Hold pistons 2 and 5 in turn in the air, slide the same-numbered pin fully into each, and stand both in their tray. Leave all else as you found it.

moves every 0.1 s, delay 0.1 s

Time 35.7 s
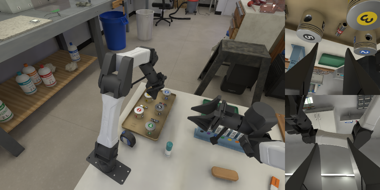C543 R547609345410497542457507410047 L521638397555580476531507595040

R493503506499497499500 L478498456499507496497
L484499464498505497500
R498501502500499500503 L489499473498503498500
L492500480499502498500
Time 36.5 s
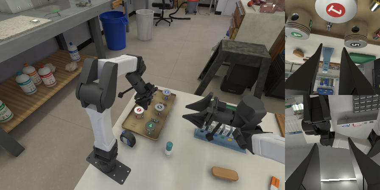C543 R545610347408498540460506409050 L512638377557576469541506591033

hold
hold
L503514496500501502500
L506529494501501505500
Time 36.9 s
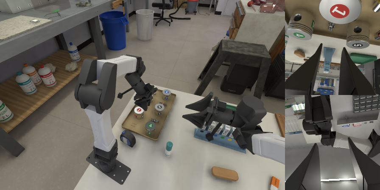C543 R545610347408498540460506409050 L512639377556577469541507591033

L508539492501501507500
L510539491501501507500
L510533492501501505500
L509527493
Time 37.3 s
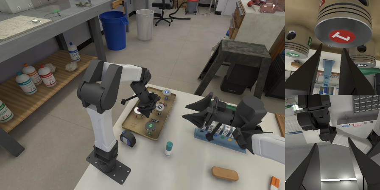C543 R545610347408498540460506409050 L516654374549581470542508590033

L507519495500500502500
L505514496
hold
hold
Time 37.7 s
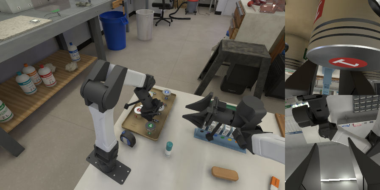C543 R545610347408498540460506409050 L517658373549582470542508590033

hold
L500503499500500501466
hold
hold
L499502499
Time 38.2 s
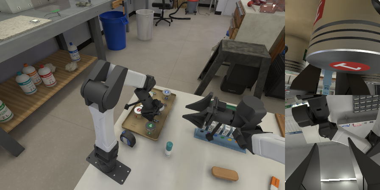C543 R545610347408498540460506409050 L518658373549582470542508590014

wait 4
L501488499499499500500
L505472498499499499500
L515455494500500496500
L524445489501500493500
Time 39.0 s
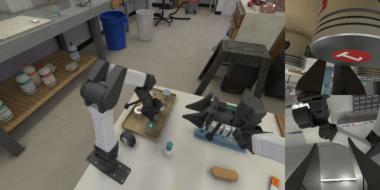C543 R545610347408498540460506409050 L519650372550581470541508591014

L529439481500500492500
L528437476498500492500
L524440472497500492500
L518446471497500492500
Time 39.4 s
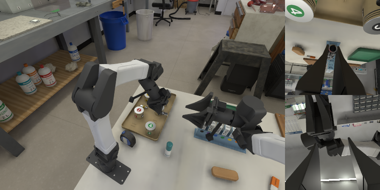C543 R545610347408498540460506409050 L528631365557576469542505590014

L511457474498500494500
L507468479498500496500
L505478485499500497500
L504485490
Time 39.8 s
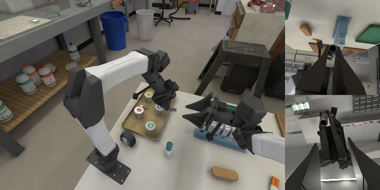C543 R545610347408498540460506409050 L532618357561572467543505590014

L502491494
hold
hold
hold
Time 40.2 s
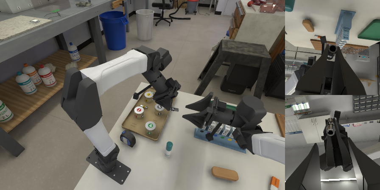C543 R545610347408498540460506409050 L532616355562571467543505590014

R494502503500499501500 L501496498
R489504505501499503500
R486505506502499503500
R486504507502499503494
R487503507
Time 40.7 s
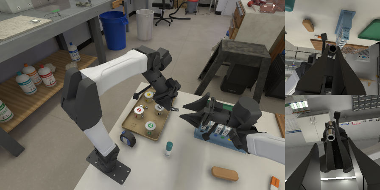C543 R541612349408494539461506408046 L532616355562571467543505590014

R487503507500500501488
R489502506
R491502504
R495501503
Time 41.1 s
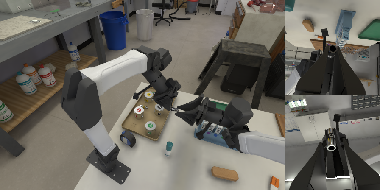C543 R537613351408494538461506408034 L532616355562571467543505590014

hold
hold
R499501502500500500466
hold
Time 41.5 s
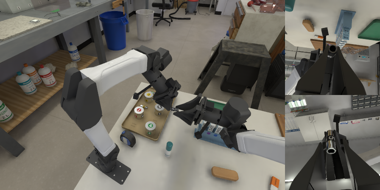C543 R537613351408493538461506408034 L532616355562571467543505590014

hold
L502496500500500498500
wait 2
L502496498500501498526
hold
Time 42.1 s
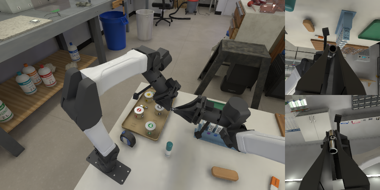C543 R537613352408493539461506408014 L532616355562571466543506590022

hold
hold
L500497501500500499509
L491500506500499499500
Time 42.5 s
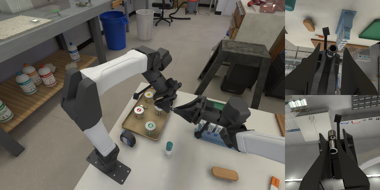C543 R537613352408493539461506408014 L532615355562571466543506590048

R500500499500500500500 L483506513499498500509
R510495492501502501500 L482518527500492504500
R521488482501503501500 L486530539500486508508
R535481469503506502500 L488539547500482511500
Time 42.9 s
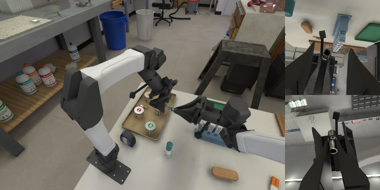C543 R540612349409493540459505409014 L527621364562574473534506594066

R543475460505509503500 L486542548500481511506
R544479450506510504500 L485538544500482510500
R539487446505509503500 L485532536500484509500
R532496450504508502500 L488524527500488507500
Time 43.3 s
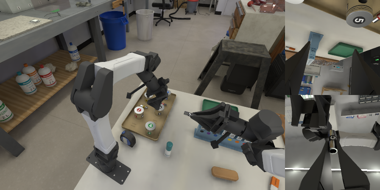C543 R556605332415487551448509415014 L523634381557581487510509599072

R525500456503507502500 L490519518500491505503
R518502466503506502500 L493514512500494503500
R513502473503505501500 L495511508499495502500
R508502480 L497507505
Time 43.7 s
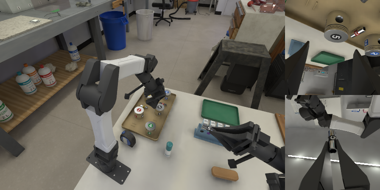C543 R563606320419484557442510419014 L520639386554584492502509600075

R506501484503502500500
R504501488502502501500
R503501491
R501499494
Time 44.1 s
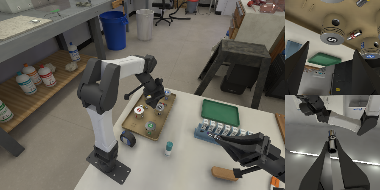C543 R565607314421483559439511421014 L520639386554584492500509600075

hold
hold
hold
L505514500500500501500
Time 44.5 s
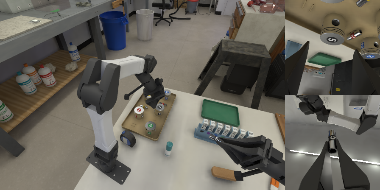C543 R565607313421483559439511421014 L520639386554584492500509600075

L511525500500500502500
L514532499
L514530499500500502500
L513526499
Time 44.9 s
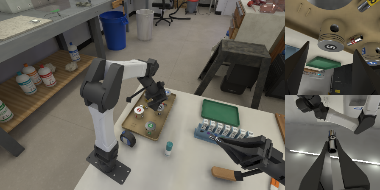C543 R565607313421483559439511421014 L524649386552585492500509600075

L512522500
L509518500
L506513500
L503508499
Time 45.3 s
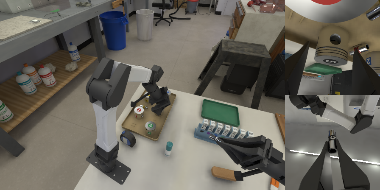C543 R565607313421483559439511421014 L528655386552585492500509600075

hold
hold
L500503500500500501460
L500503500500500501460
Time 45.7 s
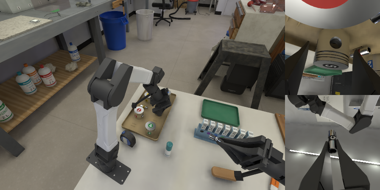C543 R565607313421483559439511421014 L528655386552585492501508600072

L500502500500499500460
L500502499500499500490
L501502499500500500490
L500502499500500500490
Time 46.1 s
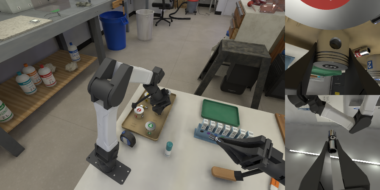C543 R565607313421483559439511421014 L528655386552585493500508600051

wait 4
L502489499500501500500
L505475497500502500500
L516463488501506499500
L528458478503511498500
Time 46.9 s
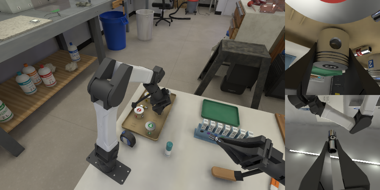C543 R565607313421483559439511421014 L529650384551585490503510599051

L536456466504516497500
L536456458503517497500
L533457453502517498500
L530457450502518498500
